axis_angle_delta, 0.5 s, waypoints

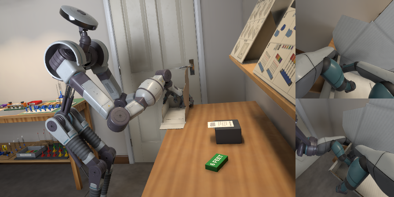R 624 165 45, -36 29 -89, 92 26 -29, 98, tips 22 1 153, 30 120 154, 7 120 153. L 699 157 45, 9 -89 -44, -95 -21 23, 83, tips 33 -9 153, 30 -112 154, 6 -112 154. Base. Camera 872 -1488 495, -24 94 -23, 97 22 -13

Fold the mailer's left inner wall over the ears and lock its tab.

right position: -0.3 0.3 -0.9; rotation: 0.00 0.88 0.48 2.1; gripper: 9.6; thumb: -0.1 -0.2 0.0; index: 0.2 -0.1 0.0; middle: -0.2 -0.3 0.2
left position: 0.3 0.1 0.7; rotation: 0.00 1.00 -0.08 2.9; gripper: 7.7; thumb: -1.2 -0.4 0.0; index: 0.0 0.3 0.1; middle: 0.0 0.2 0.0
base: 0.0 0.0 0.0
